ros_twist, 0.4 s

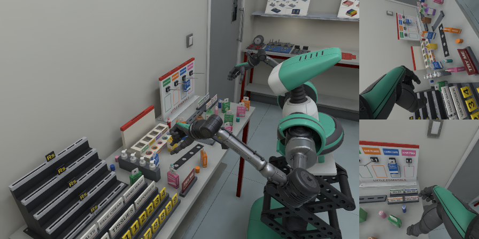R 447 -418 1013, 27 41 -87, 82 -58 -2, 84, tips 15 -3 125, 21 97 126, 4 96 125, -12 96 122, -27 94 107. L 536 452 1073, 64 27 -72, -37 93 1, 24, tips 15 -20 124, 15 -74 126, 6 -43 74, -10 -40 66, -22 -39 59. Base. Camera 222 1205 1675, 30 -81 -51, -94 -34 -3

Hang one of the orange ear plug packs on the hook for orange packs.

right_twist: {linear: {x: -0.185, y: -0.050, z: -0.056}, angular: {x: 0.05, y: -0.04, z: 0.89}}
right_gripper: {position: 0.085}
right_thumb: {thumb_x: 0.000, thumb_y: 0.000, thumb_z: 0.000}
right_index: {index_x: 0.000, index_y: 0.000, index_z: 0.000}
right_middle: {middle_x: 0.000, middle_y: 0.000, middle_z: 0.000}
right_ring: {ring_x: 0.000, ring_y: 0.000, ring_z: 0.000}
right_little: {little_x: 0.000, little_y: 0.000, little_z: 0.000}
left_twist: {linear: {x: 0.000, y: 0.000, z: 0.001}, angular: {x: 0.00, y: 0.00, z: 0.00}}
left_gripper: {position: 0.024}
left_thumb: {thumb_x: 0.000, thumb_y: 0.000, thumb_z: 0.000}
left_index: {index_x: 0.000, index_y: 0.000, index_z: 0.000}
left_middle: {middle_x: 0.000, middle_y: 0.000, middle_z: 0.000}
left_ring: {ring_x: 0.000, ring_y: 0.000, ring_z: 0.000}
left_little: {little_x: 0.000, little_y: 0.000, little_z: 0.000}
cmd_vel: {linear: {x: 0.000, y: 0.000}, angular: {z: 0.000}}
